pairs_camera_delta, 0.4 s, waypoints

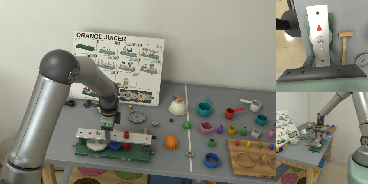R -119 176 1283, -5 81 59, 9 -59 81, 52. Base. Camera 990, 5 -81 -59

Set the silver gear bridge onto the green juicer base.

position x=+0 y=+6 z=+5 rotation rx=+0.1 ry=+0.2 rz=+0.0 grip=-7 | base forward=+0 left=-1 turn_left=+0.0
